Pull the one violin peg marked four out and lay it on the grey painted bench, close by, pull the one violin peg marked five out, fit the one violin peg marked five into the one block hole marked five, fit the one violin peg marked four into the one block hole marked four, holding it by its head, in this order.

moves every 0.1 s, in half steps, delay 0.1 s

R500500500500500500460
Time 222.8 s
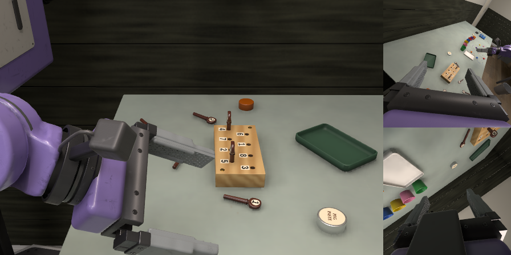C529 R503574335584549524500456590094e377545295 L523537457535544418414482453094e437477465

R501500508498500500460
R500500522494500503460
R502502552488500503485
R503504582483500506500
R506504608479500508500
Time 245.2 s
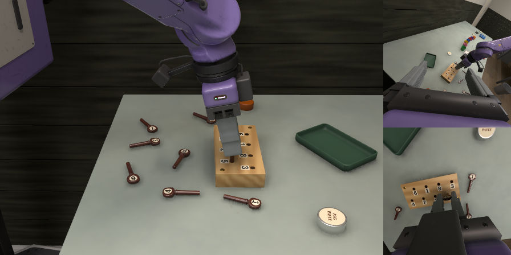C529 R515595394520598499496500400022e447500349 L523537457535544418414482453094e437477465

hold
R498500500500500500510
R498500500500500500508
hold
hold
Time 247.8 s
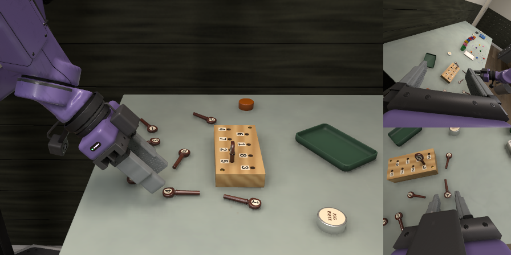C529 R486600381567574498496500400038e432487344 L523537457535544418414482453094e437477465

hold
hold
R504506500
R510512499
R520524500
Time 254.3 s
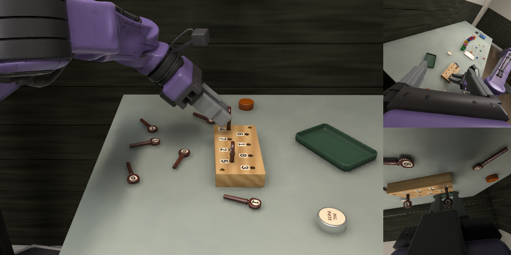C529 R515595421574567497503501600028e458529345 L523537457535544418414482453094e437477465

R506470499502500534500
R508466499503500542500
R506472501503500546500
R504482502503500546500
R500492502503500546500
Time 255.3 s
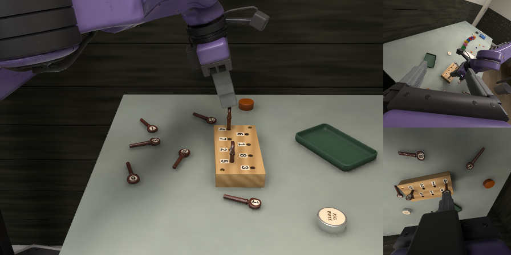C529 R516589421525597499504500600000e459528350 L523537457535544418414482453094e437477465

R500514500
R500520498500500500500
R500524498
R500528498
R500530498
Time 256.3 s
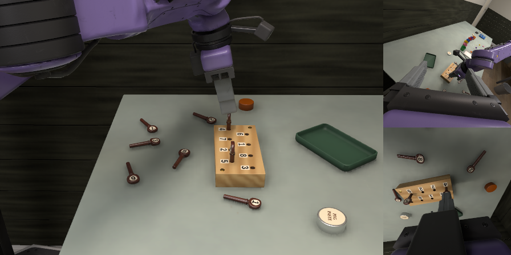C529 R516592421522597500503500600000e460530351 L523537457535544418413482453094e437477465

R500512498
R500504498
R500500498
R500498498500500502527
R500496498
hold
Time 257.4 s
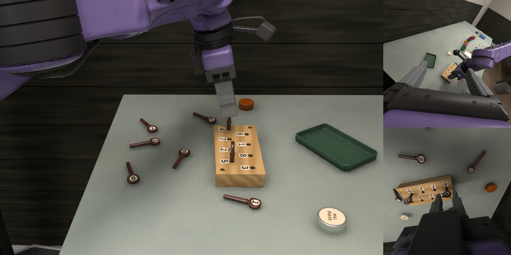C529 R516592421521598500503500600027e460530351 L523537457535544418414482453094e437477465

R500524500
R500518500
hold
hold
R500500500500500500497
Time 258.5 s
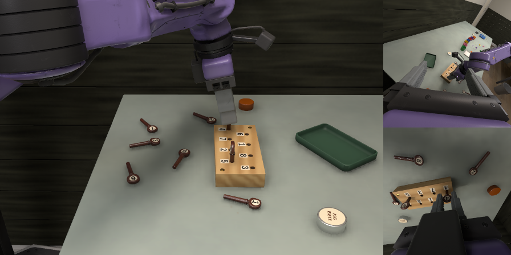C529 R516596421521598499503500600022e460532351 L523537457535544418414482453094e437477465

hold
R500498500
R500496500
R500494500
hold
R500494500500500500496
R500496500500500500509
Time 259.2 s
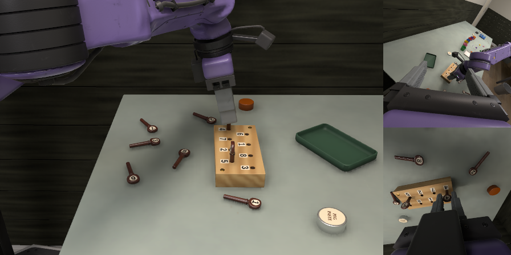C529 R516596421521598499503500600022e460532351 L523537457535544418414482453094e437477465

hold
hold
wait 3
R500498500500500500510
hold
hold
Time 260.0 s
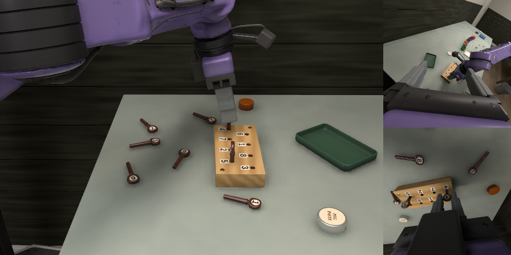C529 R516595421521598499503500600032e460531351 L523537457535544418414482453094e437477465

hold
R498496500
R498486500
R494468501499500494500
R486446500498500486500
R472428501499500474538
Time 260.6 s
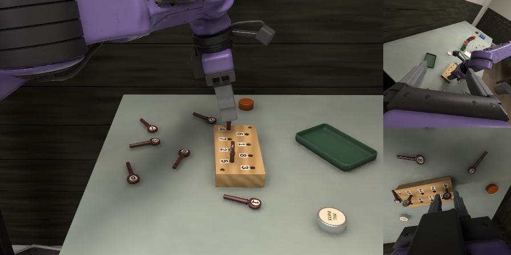C529 R515592421522597499503500600032e459529350 L523537457535544418414482453094e437477466

R458420501498500464500
R448422502499500456500
R446430502499500454500
R446448502499500454500
R448468502497502454500
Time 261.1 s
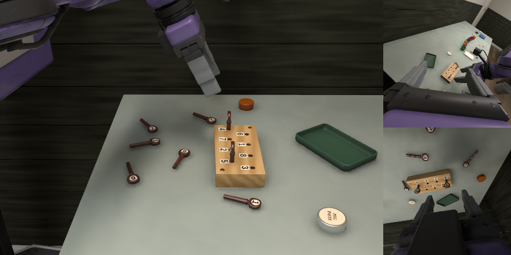C529 R507577421547588499503500600070e455519343 L523537457535544417413482453094e437477466

R456486501498502462500
R470496501499500474500
R484500502
R494500501499500494500
hold
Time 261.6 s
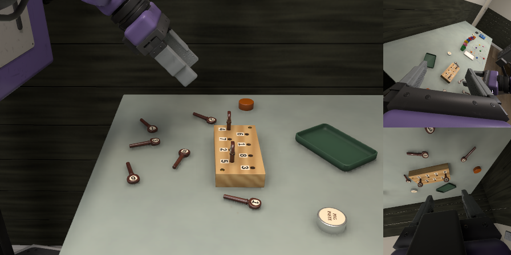C529 R498573422568573498503499600070e452513341 L523537457535544417414482453094e437477466

hold
hold
hold
hold
hold
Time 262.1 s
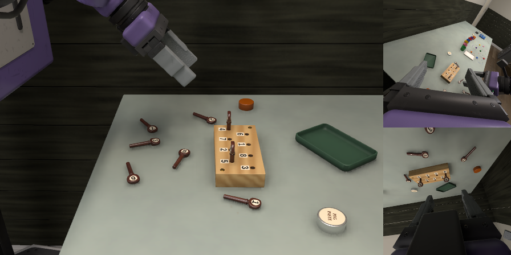C529 R498573422568573498504500600070e452513342 L523537457535544418414482453094e437477465

hold
hold
hold
hold
hold
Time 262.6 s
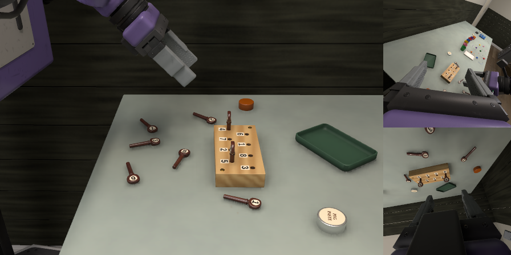C529 R498573422568573498504500600070e452513342 L523537457535544418414482453094e437477465

done
